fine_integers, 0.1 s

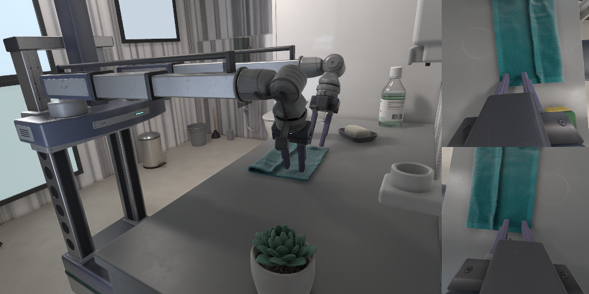R 899 -83 893, -9 41 -91, 100 5 -8, 27. L 895 117 894, -9 -42 -90, -99 0 10, 27. Camera 1125 -721 1183, -54 77 -32, 83 55 -8
89908,-8313,89310,-19206,-19793,-3400,2673,89542,11687,89403,19671,-19143,3311,2745

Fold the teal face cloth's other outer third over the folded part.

92370,-8282,89707,-19398,-19959,-4952,2673,92004,11810,89701,19864,-19304,4833,2745
